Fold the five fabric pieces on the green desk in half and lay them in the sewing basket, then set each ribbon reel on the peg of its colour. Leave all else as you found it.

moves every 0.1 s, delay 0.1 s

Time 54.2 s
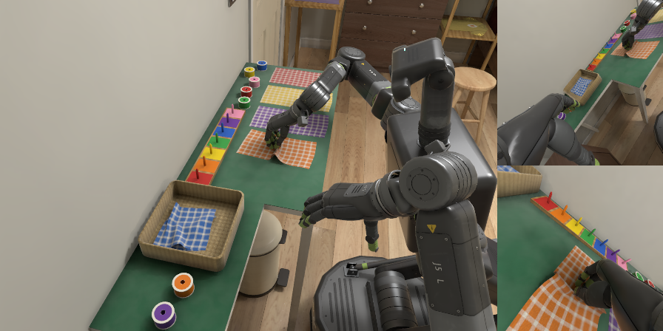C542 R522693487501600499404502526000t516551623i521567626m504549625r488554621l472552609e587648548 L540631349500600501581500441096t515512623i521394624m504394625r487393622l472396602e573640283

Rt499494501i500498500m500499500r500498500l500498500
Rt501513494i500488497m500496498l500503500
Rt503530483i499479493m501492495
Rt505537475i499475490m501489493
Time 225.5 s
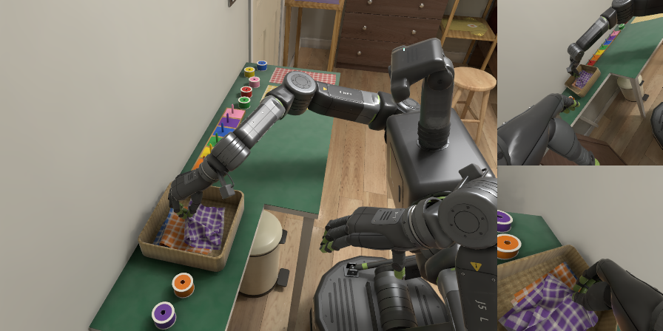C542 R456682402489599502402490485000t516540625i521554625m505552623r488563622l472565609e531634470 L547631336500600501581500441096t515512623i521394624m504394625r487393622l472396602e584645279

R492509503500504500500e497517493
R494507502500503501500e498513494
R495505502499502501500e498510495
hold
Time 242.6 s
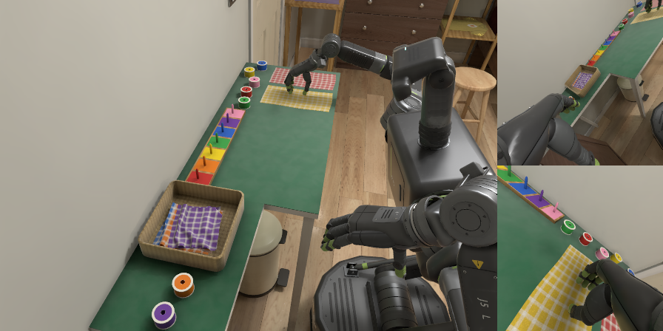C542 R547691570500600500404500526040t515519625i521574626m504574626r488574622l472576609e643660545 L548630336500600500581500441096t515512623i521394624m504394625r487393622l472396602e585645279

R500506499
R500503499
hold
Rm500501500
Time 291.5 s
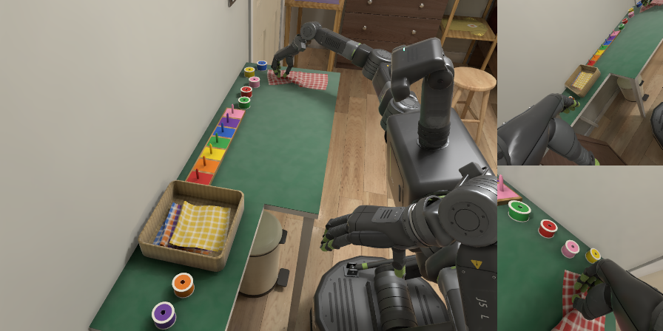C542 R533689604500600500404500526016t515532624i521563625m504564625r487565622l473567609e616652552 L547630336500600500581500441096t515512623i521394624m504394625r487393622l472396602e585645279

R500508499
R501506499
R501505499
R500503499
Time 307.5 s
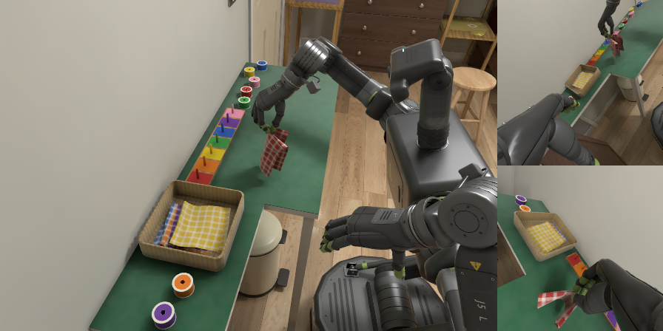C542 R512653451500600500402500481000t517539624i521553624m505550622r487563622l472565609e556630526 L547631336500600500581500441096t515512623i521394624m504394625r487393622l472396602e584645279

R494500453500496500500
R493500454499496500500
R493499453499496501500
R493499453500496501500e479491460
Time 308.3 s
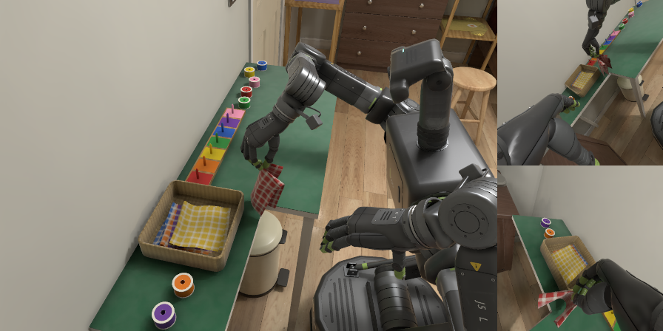C542 R506653413500600500404500470000t517539624i521553624m505550622r487563622l472565609e539624495 L547631335500600500581500441096t515512623i521394624m504394625r487393622l472396602e584645279

R494499457500496501500
R495499462499496500500
R496499469
R497499477499498501500e498497479
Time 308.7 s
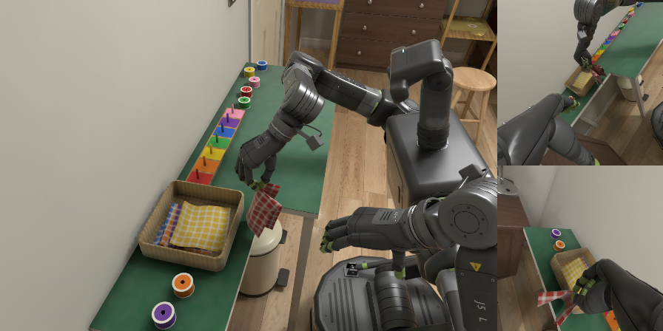C542 R503653396500600500406501465000t517539624i521553624m505550622r487563622l472565609e535624481 L547631335500600501581500441096t515512623i521394624m504394625r487393622l472396602e584645279

R499499488500499501500
hold
R501499501
hold
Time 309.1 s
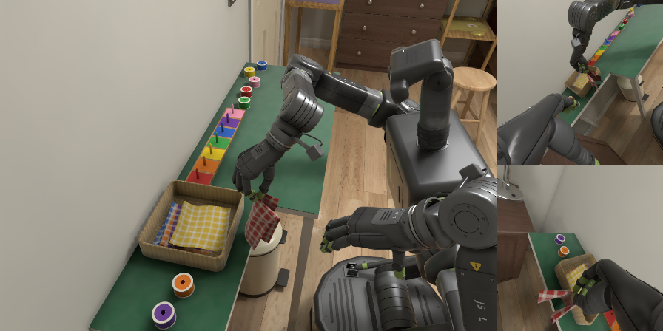C542 R502653392500600500407500464000t517539624i521553624m505550622r487563622l472565609e535622478 L547631336500600501581500441096t515512623i521394624m504394625r487393622l472396602e584645279

hold
hold
hold
R502498502
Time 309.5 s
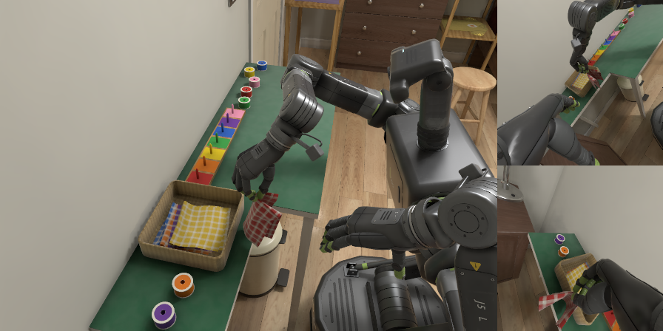C542 R502653392500600500407500464000t517539624i521553624m505550622r487563622l472565609e535622478 L547631336500600501581500441096t515512623i521394624m504394625r487393622l472396602e584645279

R502498503
hold
hold
hold
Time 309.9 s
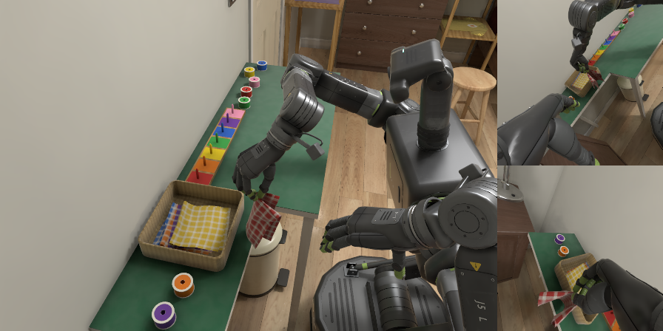C542 R503653392500600500407500464000t517539624i521553624m505550622r487563622l472565609e536622478 L547631336500600501581500441096t515512623i521394624m504394625r487393622l472396602e584645279

hold
hold
hold
hold
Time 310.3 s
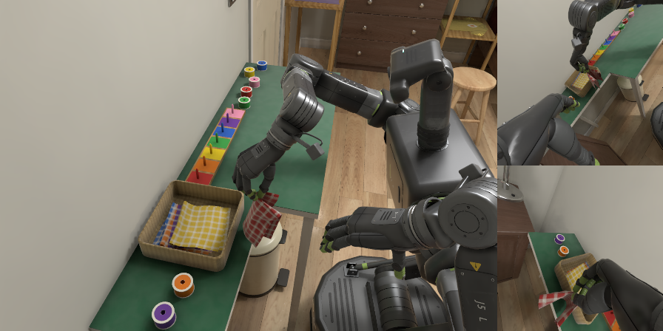C542 R503653392500600500407500464000t517539624i521553624m505550622r487563622l472565609e536622478 L547631336500600501581500441096t515512623i521394624m504394625r487393622l472396602e584645279

hold
hold
hold
hold
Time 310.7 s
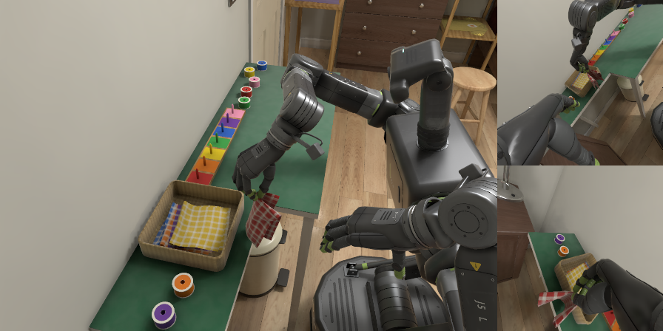C542 R503653392500600500407500464000t517539624i521553624m505550622r487563622l472565609e536622478 L547631336500600501581500441096t515512623i521394624m504394625r487393622l472396602e584645279

hold
hold
hold
hold
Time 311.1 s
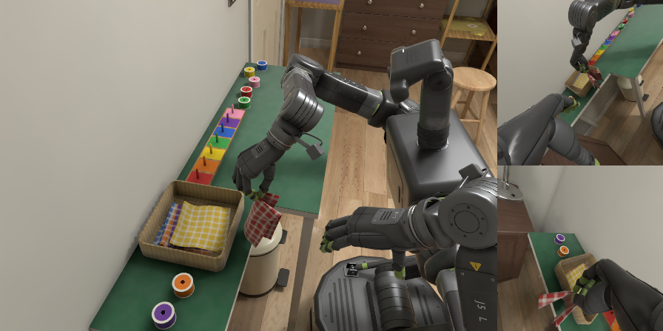C542 R503653392500600500407500464000t517539624i521553624m505550622r487563622l472565609e536622478 L547631336500600501581500441096t515512623i521394624m504394625r487393622l472396602e584645279

hold
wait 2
R499501501
R495503502499500499500
R491505503499500498500
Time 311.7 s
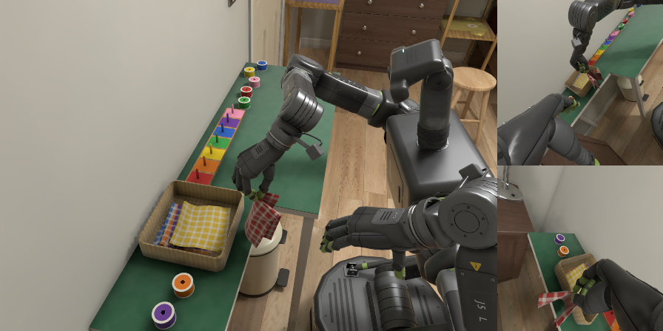C542 R502654392500600500407500464000t517539624i521553624m505550622r487563622l472565609e535623478 L547631336500600501581500441096t515512623i521394624m504394625r487393622l472396602e584645279

R489506504499500497500
R487508505499500496500
R485509505499500496500
R485509505499500497500
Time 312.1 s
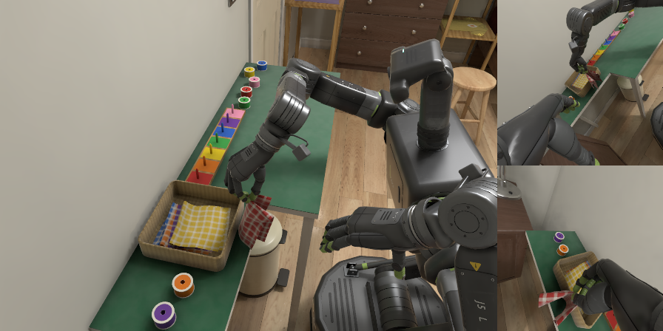C542 R496657394505600499407505464000t517539624i521553624m505550622r487563622l472565609e534627479 L547631336500600501581500441096t515512623i521394624m504394625r487393622l472396602e584645279

R485509504499500497500
R485509505499500497500
R485509505499500496500
R485510505499500496500
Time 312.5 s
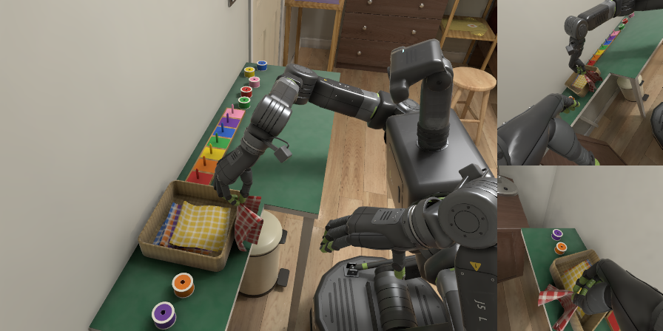C542 R491661395509600498407508464000t517539624i521553624m505550622r487563622l472565609e533630479 L547631336500600501581500441096t515512623i521394624m504394625r487393622l472396602e584645279

R485510504499500496500
R486511504499500497500
R486511504499501497500
R487511504499501496500
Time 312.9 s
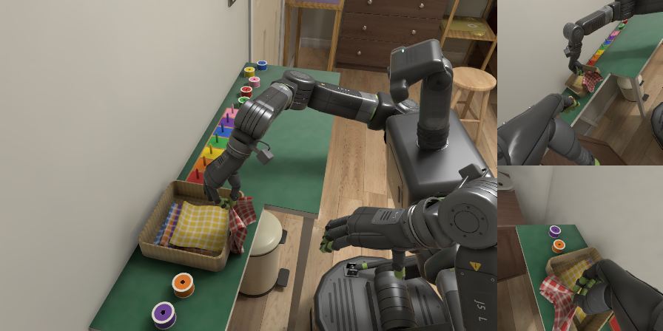C542 R484666396516599496408513464000t517539624i521553624m505550622r487563622l472565609e532635477 L547631336500600501581500441096t515512623i521394624m504394625r487393622l472396602e584645279

R487512504499501496500
R487512504499500496500
R486512505499501496500
R486511505499501496500
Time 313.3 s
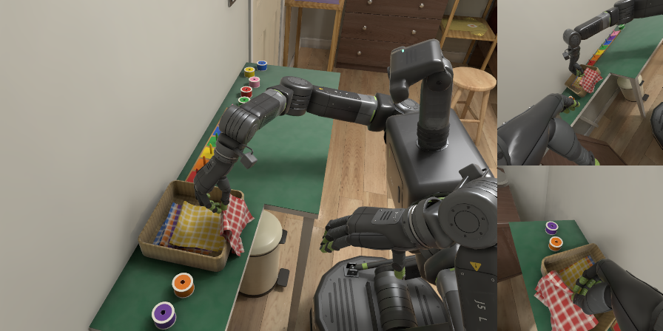C542 R479671397522597495408519465000t517539624i521553624m505550622r487563622l472565609e531638475 L547631336500600501581500441096t515512623i521394624m504394625r487393622l472396602e584645279

R486510505499501497500e499504492
R487508504500502499500
R487505505
R490503504501502502500
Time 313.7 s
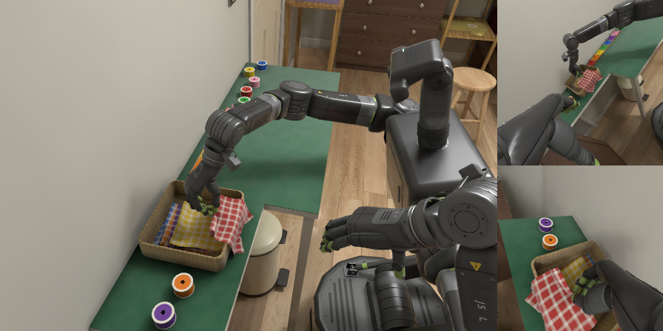C542 R473675399524597494408521467000t517539624i521553624m505550622r487563622l472565609e530640472 L547631336500600501581500441096t515512623i521394624m504394625r487393622l472396602e584645279

R492502503500502501500
R496500502
hold
hold
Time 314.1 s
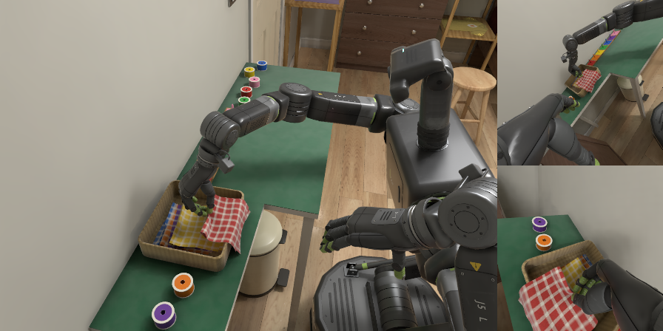C542 R470676399524597494407521469000t517539624i521553624m505550622r487563622l472565609e530640471 L547631336500600501581500441096t515512623i521394624m504394625r487393622l472396602e584645279

hold
hold
hold
hold
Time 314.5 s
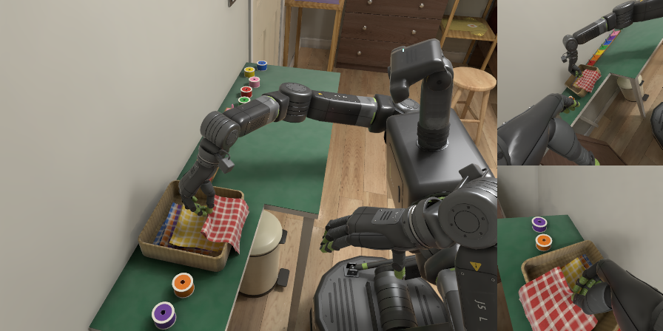C542 R470676400523597494407520469000t517539624i521553624m505550622r487563622l472565609e530640471 L547631336500600501581500441096t515512623i521394624m504394625r487393622l472396602e584645279

hold
hold
R498499501501501502500
R495499502501502503500
R492499502501503504500
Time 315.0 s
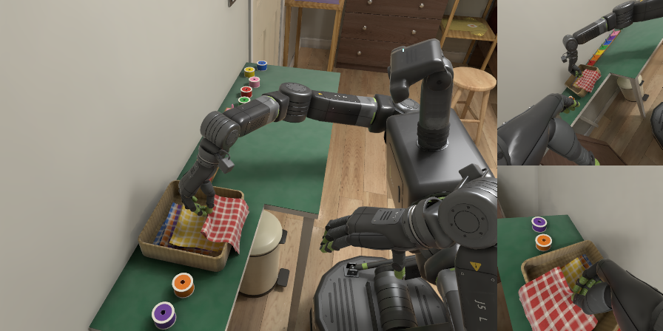C542 R470676400522597495407519469000t517539624i521553624m505550622r487563622l472565609e530640471 L547631336500600501581500441096t515512623i521394624m504394625r487393622l472396602e584645279

R490499503501503506500
R489499503502504507500
R487500504503504507500
R486500504503504508500
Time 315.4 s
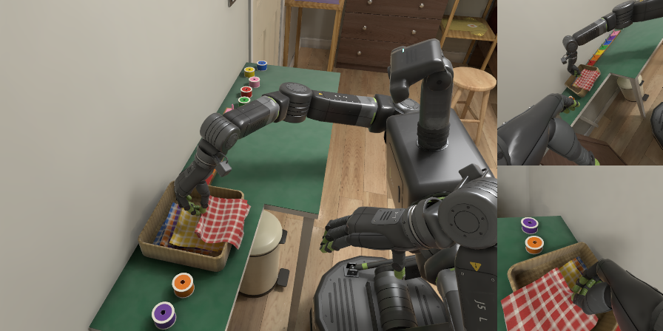C542 R465676401514599496404513474000t517539624i521553624m505550622r487563622l472565609e530639470 L547631336500600501581500441096t515512623i521394624m504394625r487393622l472396602e584645279

R487500504502504508500
R488501504502505508500
R488502504502505508500
R487503503502504508500
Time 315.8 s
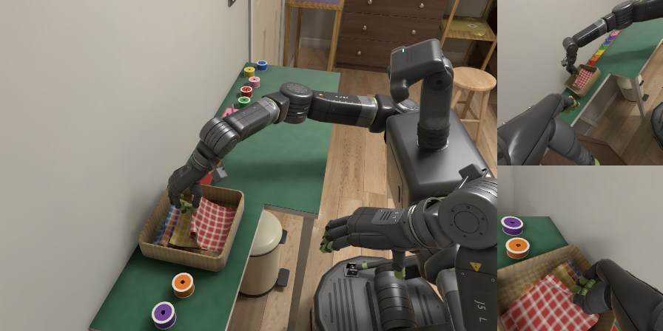C542 R459677402504600499402503481000t517539624i521553624m505550622r487563622l472565609e530639469 L547631336500600501581500441096t515512623i521394624m504394625r487393622l472396602e584645279

R487505503502504507500
R487507504502504507500
R487508504501504508500e499502496
R489508503501504507500
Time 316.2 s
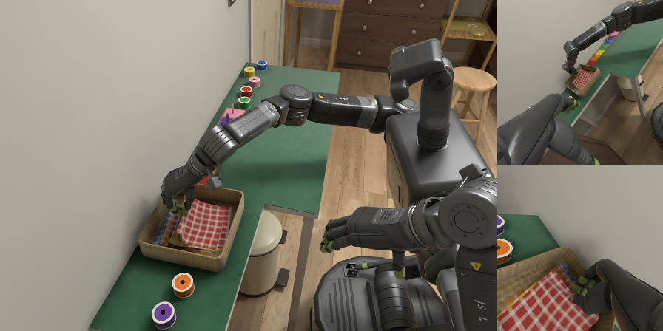C542 R453679403495600501401496485000t517539624i521553624m505550622r487563622l472565609e530641468 L547631336500600501581500441096t515512623i521394624m504394625r487393622l472396602e584645279

R491507503501504507500
R493506502501503505500
R495504502501502504500
R497502501
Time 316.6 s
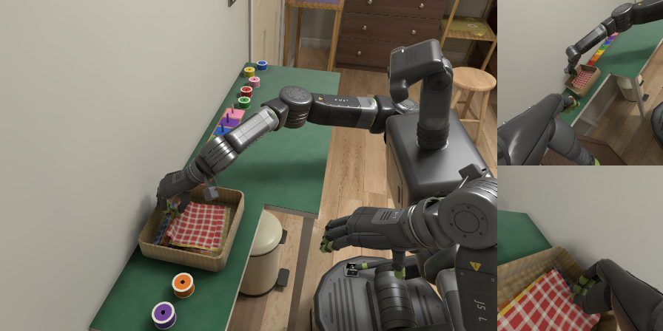C542 R448683404486599503401486490000t517539624i521553624m505550622r487563622l472565609e530642466 L547631336500600501581500441096t515512623i521394624m504394625r487393622l472396602e584645279

hold
R501499501500500501500
hold
hold
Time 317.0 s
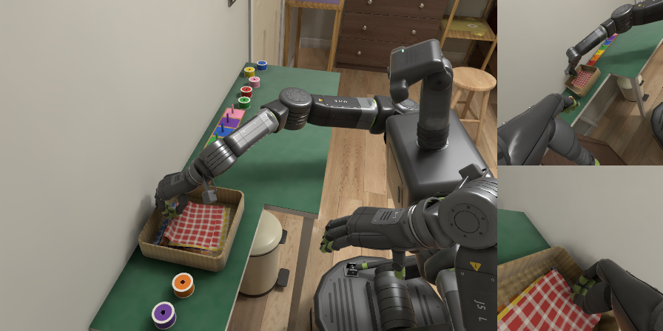C542 R447683404484599504402485491000t517539624i521553624m505550622r487563622l472565609e530642466 L547631336500600501581500441096t515512623i521394624m504394625r487393622l472396602e584645279

hold
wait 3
R501501501t497492500i500510501m499511503r500499500
R500502502t497489500i499514502m499513504r500501500l500501500
R500502502
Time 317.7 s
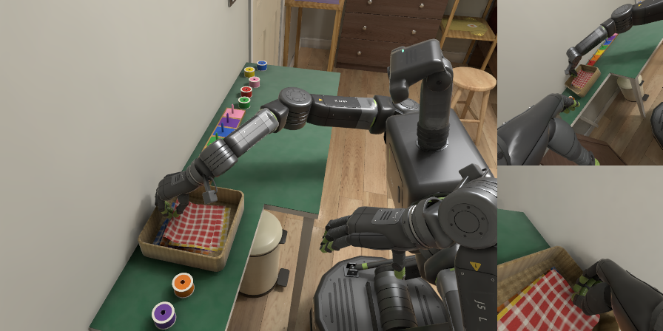C542 R447684404484599504402485491012t515533624i521561625m504559625r487563622l472565609e530642466 L547631336500600501581500441096t515512623i521394624m504394625r487393622l472396602e584645279

R499500502t499497500i500503500m500504501
R500498501t500501500
R500497500
Ri500499500
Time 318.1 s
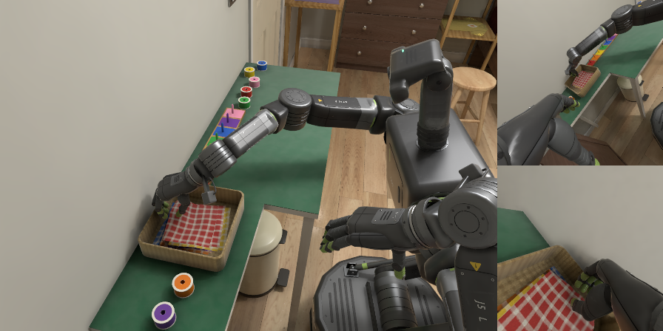C542 R447684404484599504402485491018t515530624i521564625m504563626r487564622l472566609e530643466 L547631336500600501581500441096t515512623i521394624m504394625r487393622l472396602e584645279

R501498501
hold
hold
hold
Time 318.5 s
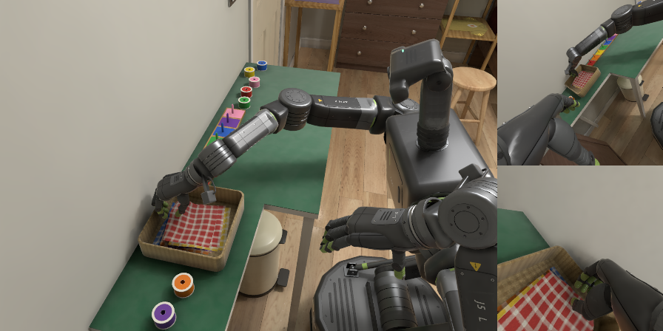C542 R447684404484599504402485491018t515530624i521563625m504563626r487564622l472566609e530643466 L547631336500600501581500441096t515512623i521394624m504394625r487393622l472396602e584645279

hold
hold
hold
hold
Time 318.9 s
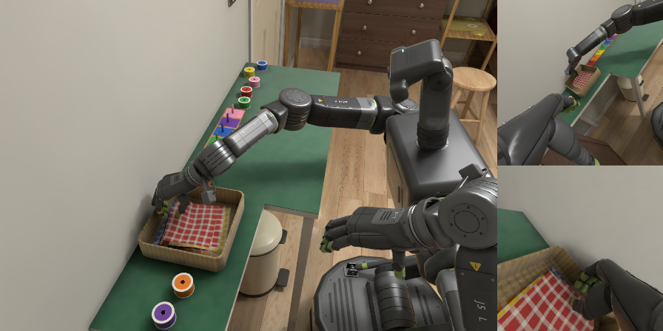C542 R447684404484599504402485491018t515530624i521563625m504563626r487564622l472566609e530643466 L547631336500600501581500441096t515512623i521394624m504394625r487393622l472396602e584645279

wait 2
R501494501499501499500
R502490501
R504484500499502498500
R508483499499503497500
R513486498499505496500
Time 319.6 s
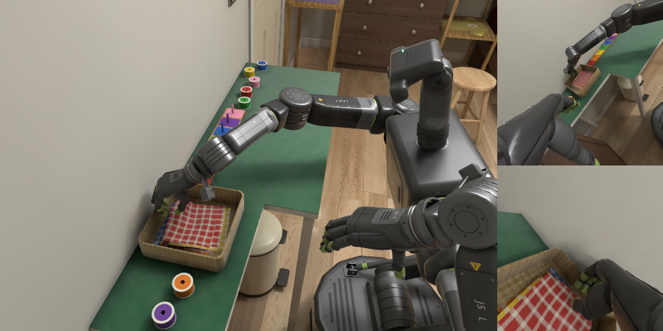C542 R447680404487599503401487493018t515530624i521563625m504563626r487564622l472566609e530640465 L547631336500600501581500441096t515512623i521394624m504394625r487393622l472396602e584645279

R517493497498506495500
R521498496498507495500
R523500496498507495500
R523501496499507495500e501495498
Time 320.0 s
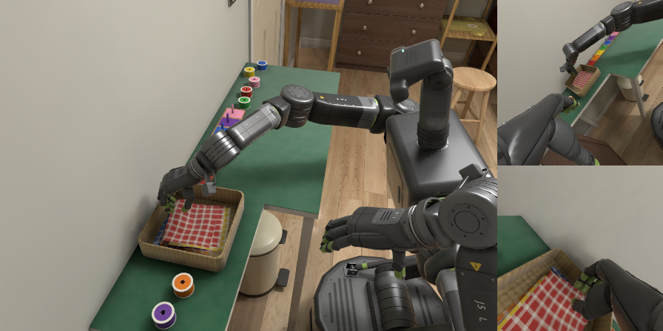C542 R454678402493600502400493502018t515530624i521563625m504563626r487564622l472566609e531639465 L547631336500600501581500441096t515512623i521394624m504394625r487393622l472396602e584645279

R521501496499506495500e501496497
R517500497499504496500e501496498
R513500498499503497500
R507499500
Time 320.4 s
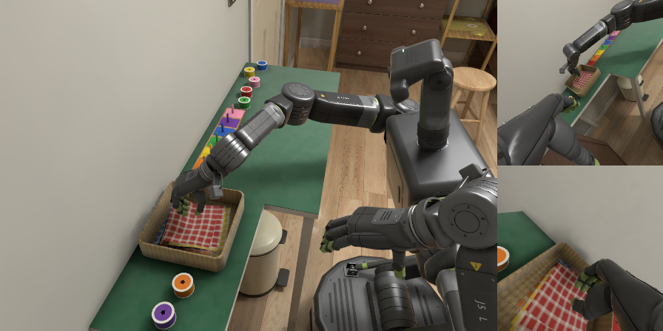C542 R462679401499600500400499509018t515530624i521563625m504563626r487564622l472566609e531637465 L547631335500600501581500441096t515512623i521394624m504394625r487393622l472396602e584645279

hold
hold
R501499501
hold
R501502501500501500500
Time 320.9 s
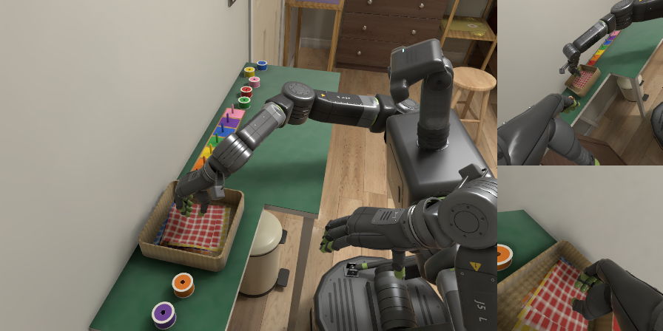C542 R463679400500600500401500510018t515530624i521563625m504563626r487564622l472566609e531637465 L547631336500600501581500441096t515512623i521394624m504394625r487393622l472396602e584645279

R501508500500502500500
R500514500
R500517500
R501516501
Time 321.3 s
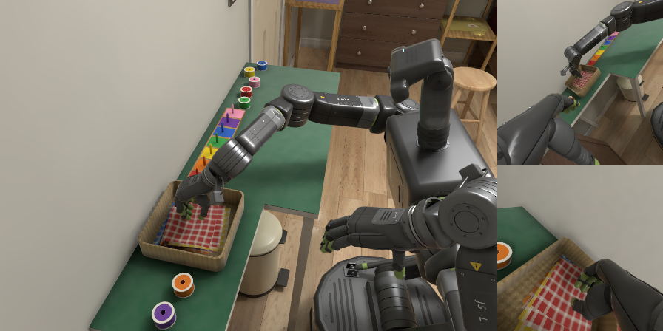C542 R463684400500600500401500512018t515530624i521563625m504563626r487564622l472566609e530640465 L547631336500600501581500441096t515512623i521394624m504394625r487393622l472396602e584645279

R502515501
R501512501
R501508501
R502504501
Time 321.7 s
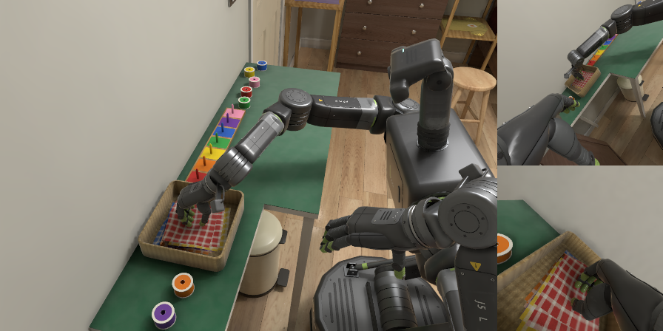C542 R463689400500600500401500512018t515530624i521563625m504563626r487564622l472566609e530643465 L547631336500600501581500441096t515512623i521394624m504394625r487393622l472396602e584645279

R505501501
R507499500
R508498500
R508498499
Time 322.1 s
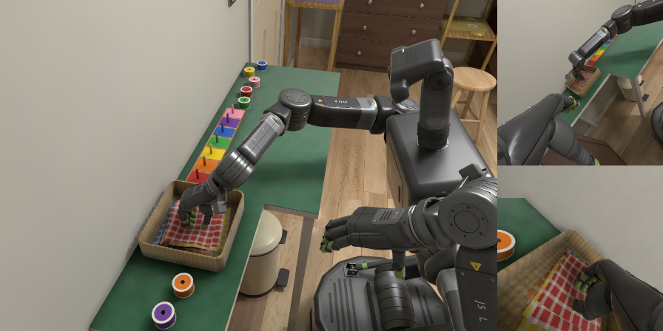C542 R465690400500600500401500512018t515530624i521563625m504563626r487564622l472566609e530643466 L547631336500600501581500441096t515512623i521394624m504394625r487393622l472396602e584645279

R508498499
R508499499
R508499500
R506499500
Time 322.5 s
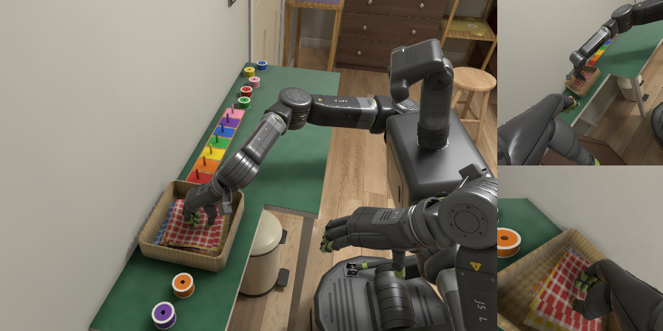C542 R467689399500600500401500512018t515530624i521563625m504563626r487564622l472566609e530643467 L547631336500600501581500441096t515512623i521394624m504394625r487393622l472396602e584645279

hold
hold
hold
hold
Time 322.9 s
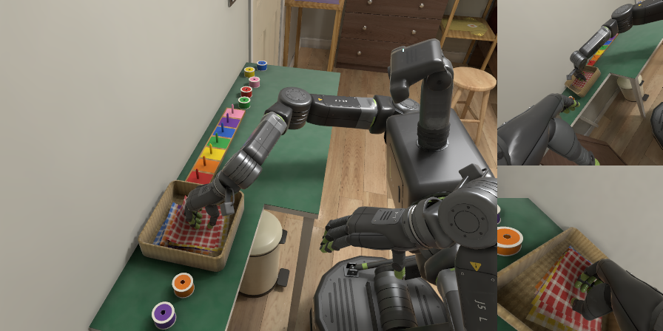C542 R468689399500600500401500512018t515530624i521563625m504563626r487564622l472566609e530643467 L547631336500600501581500441096t515512623i521394624m504394625r487393622l472396602e584645279

R502498501
hold
hold
R501496501
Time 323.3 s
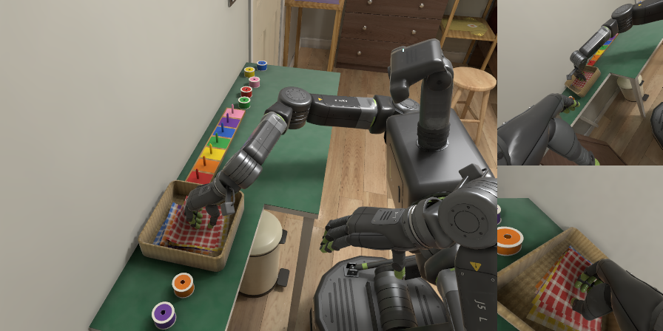C542 R468689399500600500401500512018t515530624i521563625m504563626r487564622l472566609e530642468 L547631336500600501581500441096t515512623i521394624m504394625r487393622l472396602e584645279

R501493501
R501487501e501491497
R501482501
R500476502
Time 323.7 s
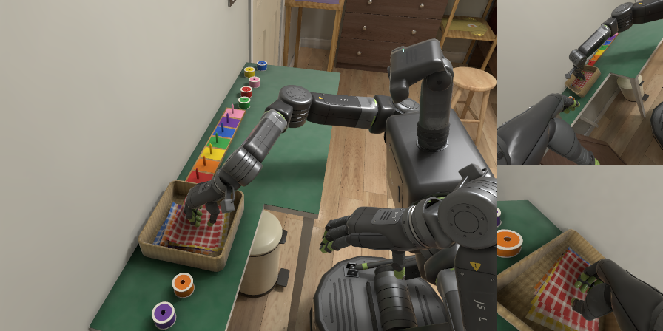C542 R468686399500600500401500512018t515530624i521563625m504563626r487564622l472566609e530641468 L547631336500600501581500441096t515512623i521394624m504394625r487393622l472396602e584645279

R500473503
R499473506
R499476508
R499481508
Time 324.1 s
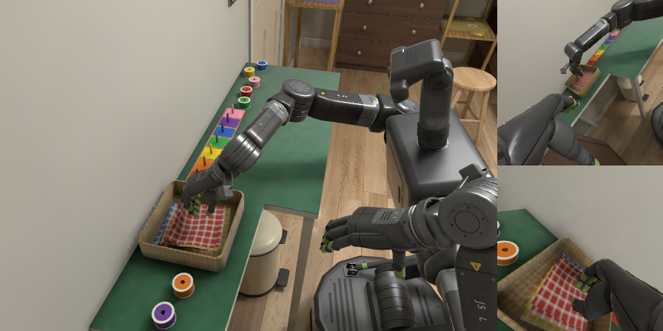C542 R468676401500600500401500512018t515530624i521563625m504563626r487564622l472566609e531635468 L547631336500600501581500441096t515512623i521394624m504394625r487393622l472396602e584645279

R500486506
hold
R501497502
hold
